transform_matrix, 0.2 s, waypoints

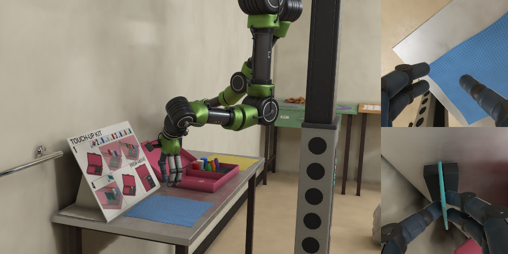R 632 -327 923, 14 57 -81, -97 25 0, 0, tips 0 -8 144, 12 8 146, -12 8 147. L 303 459 1002, 0 0 -100, 76 -65 0, 34, tips 0 26 146, 12 -25 147, -12 -25 147. Base. Camera -248 1765 1418, 34 -92 -17, -94 -35 2
right matrix: -0.199 -0.969 0.144 0.632 -0.784 0.246 0.570 -0.327 -0.588 0.000 -0.809 0.923; gripper: 0.000; thumb: 0.000 -0.008 0.144; index: 0.012 0.008 0.146; middle: -0.012 0.008 0.147
left matrix: 0.649 0.761 0.002 0.303 0.761 -0.649 -0.001 0.459 0.000 0.002 -1.000 1.002; gripper: 0.034; thumb: 0.000 0.026 0.146; index: 0.012 -0.025 0.147; middle: -0.012 -0.025 0.147
base: 0.000 0.000 0.000

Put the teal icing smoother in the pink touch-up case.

right matrix: -0.200 -0.969 0.143 0.611 -0.783 0.246 0.571 -0.357 -0.589 0.002 -0.808 0.963; gripper: 0.001; thumb: 0.000 0.003 0.139; index: 0.012 -0.001 0.142; middle: -0.012 -0.003 0.143
left matrix: 0.649 0.761 0.002 0.303 0.761 -0.649 -0.001 0.459 0.000 0.002 -1.000 1.001; thumb: 0.000 0.025 0.145; index: 0.012 -0.024 0.147; middle: -0.012 -0.024 0.147
